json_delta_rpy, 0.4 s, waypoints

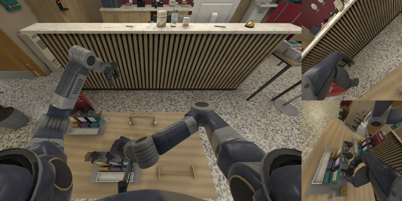R 197 130 190, 0 1 -100, 35 94 1, 21, tips 16 28 124, 23 64 125, 6 63 124, -10 43 56, -22 42 51. L 577 220 314, 0 0 -100, -99 17 0, 48, tips 15 -15 124, 24 -78 126, 7 -78 126, -10 -40 66, -21 -39 59. Base. Head 0 52. Camera 108 1 719, 61 0 -79, 0 -100 0

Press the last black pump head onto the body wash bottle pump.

{"right": {"position": {"x": 0.9, "y": -1.5, "z": -12.8}, "rotation": {"roll": -0.4, "pitch": 0.0, "yaw": -0.1}, "grip": 0.06, "thumb": {"thumb_x": 2.0, "thumb_y": 31.9, "thumb_z": -13.0}, "index": {"index_x": -2.4, "index_y": -17.3, "index_z": -6.0}, "middle": {"middle_x": -0.5, "middle_y": -14.5, "middle_z": -6.5}, "ring": {"ring_x": -0.3, "ring_y": -0.5, "ring_z": 0.3}, "little": {"little_x": 0.6, "little_y": -0.8, "little_z": 0.3}}, "left": {"position": {"x": 0.3, "y": 0.0, "z": -0.3}, "thumb": {"thumb_x": 0.1, "thumb_y": 0.2, "thumb_z": 0.0}, "index": {"index_x": 0.0, "index_y": -0.5, "index_z": 0.0}, "ring": {"ring_x": -0.1, "ring_y": -0.7, "ring_z": -0.6}, "little": {"little_x": 0.3, "little_y": 0.0, "little_z": 0.0}}, "base": {"forward": -0.1, "left": 0.1, "turn_left": 0.0}}
